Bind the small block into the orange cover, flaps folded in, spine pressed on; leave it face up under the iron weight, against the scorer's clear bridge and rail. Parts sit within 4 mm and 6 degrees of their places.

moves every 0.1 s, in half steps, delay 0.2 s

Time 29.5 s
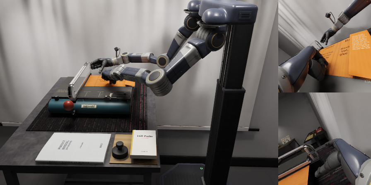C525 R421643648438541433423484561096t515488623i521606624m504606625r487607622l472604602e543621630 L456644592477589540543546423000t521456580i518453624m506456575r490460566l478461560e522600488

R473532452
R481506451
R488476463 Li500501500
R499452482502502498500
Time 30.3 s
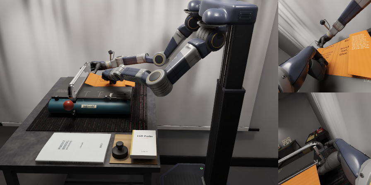C525 R413642637437540434424483563096t514489623i521606624m504606625r487607622l472604602e537617627 L456644592477589540544546423000t521456580i517452624m506456575r490460566l478461560e523600488

R551470491519520487500
R548486493519524487500t502497499
R544498492519526485500
R539504488519526483500
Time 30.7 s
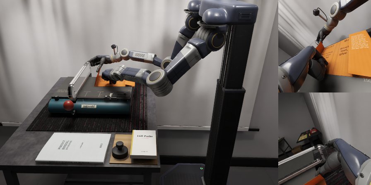C525 R424634637433555450431480570096t515489623i521606624m504606625r487607622l472604602e549625622 L456644592477589540544546423000t521456580i517452625m506456575r490460566l478461560e523600488

R533508486517528481500
R527510483517528481500
R517514481515528481500t499499500
R507516480513528481500
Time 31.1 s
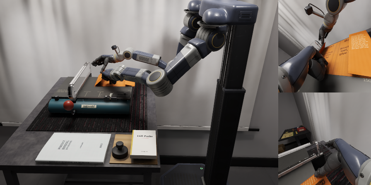C525 R431635635433569473444477580096t517487623i521606624m504606625r487607622l472604602e555627612 L456644592477589540544546423000t521456580i517452625m506456575r490460566l478461560e523600488

R499518482511524483500t498500500
R495514488509518486500
R496508494504510492500
hold
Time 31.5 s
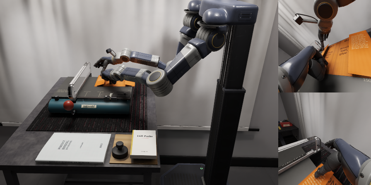C525 R433638631438578492457475587096t515487623i521606624m504606625r487607622l472604602e553625605 L456644592477589540544546423000t521456580i517452625m506456575r490460566l478461560e523600488

hold
Rt500501500
Li500502499
hold
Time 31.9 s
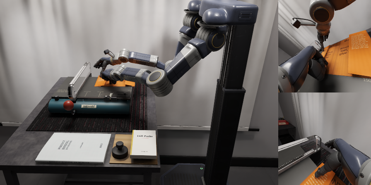C525 R432639631440580495459475588096t515487623i521606624m504606625r487607622l472604602e551624603 L456644592477589540544546423000t521456580i517452625m506456575r490460566l478461560e523600488

R502502502 Li500503499
Li500503499
hold
Li500502499
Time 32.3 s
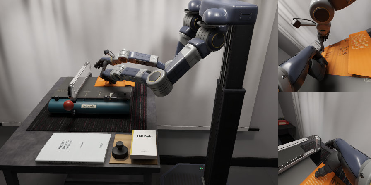C525 R432639631440580495459475588096t515487623i521606624m504606625r487607622l472604602e551624603 L456644592477589540544546423000t521456580i517452625m506456575r490460566l478461560e523600488

Rt499501500 Li500503499
Li500502499
hold
Rt499502500 Li500503499
Li500501500
Rt500503500 Li500501499
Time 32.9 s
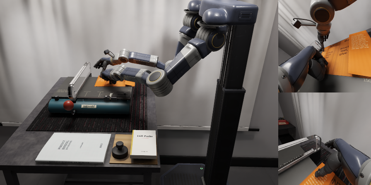C525 R432639631440580495459475588096t515488623i521606624m504606625r487607622l472604602e551624603 L456644592477589540544546423000t521456580i517451625m506456575r490460566l478461560e523600488

Rt500504501 Li500503498
hold
Li501504499
Li501505499
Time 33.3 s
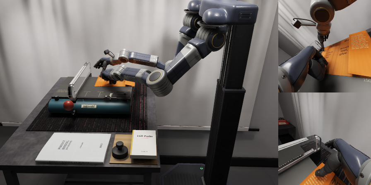C525 R432639631440580495459475588096t515491623i521606624m504606625r487607622l472604602e551624603 L456644592477589540544546423000t521456580i517451624m506456575r490460566l478461560e523600488

Li501507498
Li501508497
Li501506497
hold
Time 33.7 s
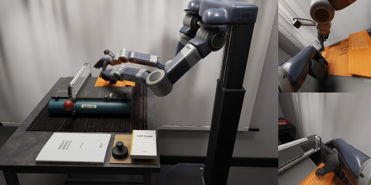C525 R432639631440580495459475588096t515493624i521606624m504606625r487607622l472604602e551624603 L456644592477589540544546423000t521456580i517452624m506456575r490460566l478461560e523600488

hold
Li501506498
Li501508497
Rt501500500 Li502509496
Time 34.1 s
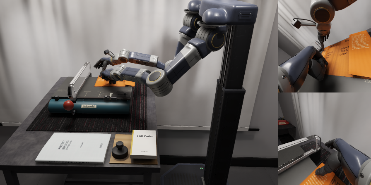C525 R432639631440580495459475588096t515493624i521606624m504606625r487607622l472604602e551624603 L456644592477589540544546423000t521456580i517452624m506456575r490460566l478461560e523600488

Rt501500500 Li502510496
Li502511495
Rt499500500
Li501509496
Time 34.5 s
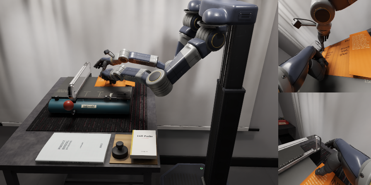C525 R432639631440580495459475588096t516493624i521606624m504606625r487607622l472604602e551624603 L456644592477589540544546423000t521456580i518455624m506456575r490460566l478461560e523600488

Li502508496
hold
hold
Li498505498
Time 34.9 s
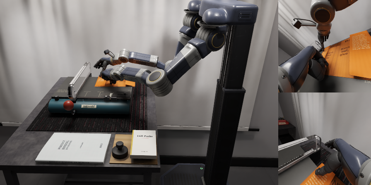C525 R432639631440580495459475588096t516493624i521606624m504606625r487607622l472604602e551624603 L456644592477589540544546423000t521456580i520458623m506456575r490460566l478461560e523600488

Li497504498
Rt499500500
R494500500 Li500502498
R484500497500498500500 Li499501499
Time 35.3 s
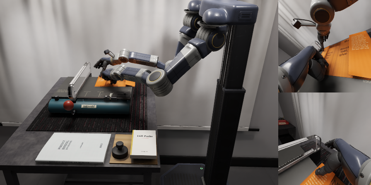C525 R433639631440580495459475588096t516493624i521606624m504606625r487607622l472604602e551624603 L457644592477589540543546423000t521457580i518458622m506456575r490460566l478461560e523600488

R478500497 Li499502499
R478502497500498500500 Li500503499
R486502497
R494500498
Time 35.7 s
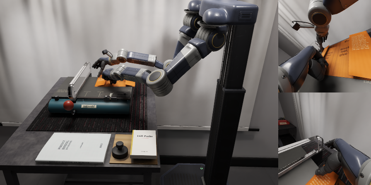C525 R429639631440580494458475587096t516493624i521606624m504606625r487607622l472604602e548623603 L457644593477589540544546423000t521456580i518458622m506456575r490460566l478461560e523600488

R500508500t500497500 Li499501499
R500520500t500495499
R500522500t499495499 L502486498i499500499e490484495
Rt497495498 L502456496i498499500e481462483
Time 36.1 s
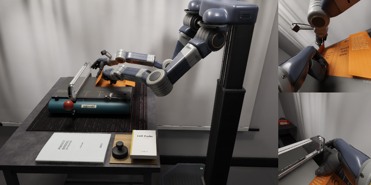C525 R428640630440580494458475587096t517492624i521606624m504606625r487607622l472604602e547622603 L457644592477589540543546423000t521456580i518458622m506456575r490460566l478461560e523600488

Rt495495498 L508440472498494498500i498496502e490456459
L523450439496486494500i499495503e515474439
Rt493495498 L533462418494480494500i499496502e542500432
Rt493496498 L535472410492478494500
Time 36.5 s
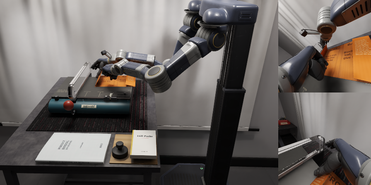C525 R427641631440580493458476587096t519490623i521606624m504606625r487607622l472604602e547622603 L458635588477590538547544423000t521456580i518455624m506456575r490460566l478461560e521594484

Rt492497498i501499500 L535478408492478492500
Rt492498499 L535480408492478492500
Rt493499499 L537482406490478491500
Rt493501500 L537484406490478491500e563498451
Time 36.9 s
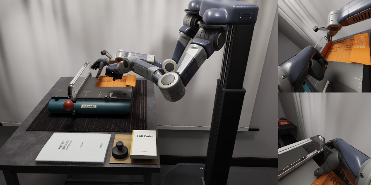C525 R427641631440580493458476588096t519490623i521607624m504606625r487607622l472604602e547622603 L466629568476593529561538430000t521456580i517452625m506456575r490460566l478461560e533596469

Rt491502500i501498501 L537488406492478492500e565494453
Rt491503500i501497501 L537492406493478490500e566492458
Rt490503500 L537496406493478490500e570492462
R502516500 L539500408495478490500e574488464
